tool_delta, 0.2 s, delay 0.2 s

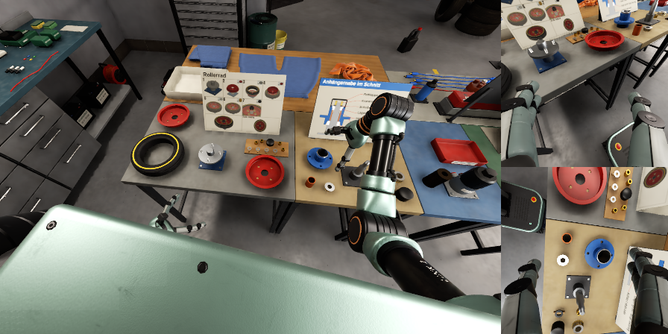R 312 557 410, -20 96 17, -5 -18 98, 126, tips 0 -75 146, 12 74 147, -12 74 147. L -235 683 216, 53 50 68, 74 12 -66, 126, tips 0 75 145, 12 -74 147, -12 -74 147. Base. Camera 797, 0 86 51, 100 0 0

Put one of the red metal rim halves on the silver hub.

R501500500500500500500 L499499500500500500500 B497603401
